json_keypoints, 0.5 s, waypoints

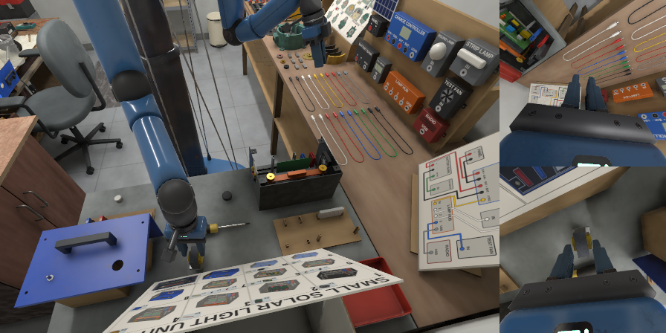R 531 -393 66, 9 -10 -99, -73 -68 0, 38. L 455 281 317, 37 7 -93, -17 99 0, 16. Base. Camera 825 -475 726, -44 47 -76, 74 67 -1
{"right": {"points": [519.7, -381.6, 185.1, 552.3, -373.8, 66.3, 509.8, -413.1, 66.1]}, "left": {"points": [410.2, 273.3, 428.5, 451.7, 298.8, 317.4, 457.9, 263.7, 317.4]}, "base": [0.0, 0.0, 0.000]}

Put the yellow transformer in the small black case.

{"right": {"points": [519.5, -381.6, 177.1, 538.3, -386.6, 58.3, 523.6, -400.2, 58.2]}, "left": {"points": [410.4, 273.2, 428.4, 451.9, 298.6, 317.3, 458.0, 263.6, 317.3]}, "base": [-0.1, 0.0, 0.000]}
